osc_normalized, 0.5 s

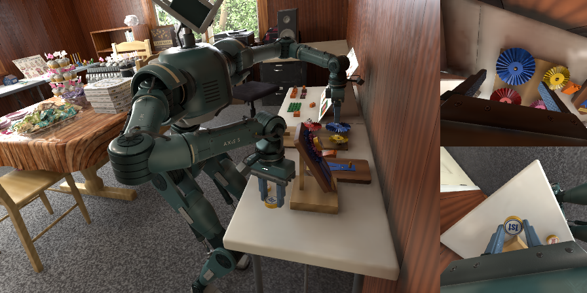R 396 -248 92, 0 0 -100, -98 20 0, 38. L 443 372 88, 1 1 -100, 22 -98 0, 110. Base. Camera 623 -790 560, -50 74 -45, 86 50 -13

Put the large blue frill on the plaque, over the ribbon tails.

[0.000, 0.000, 0.000, 0.000, 0.000, 0.000, 0.99, 0.044, 0.000, -0.118, -0.004, 0.005, -0.007, -1.00, 0.000, 0.000, 0.000]
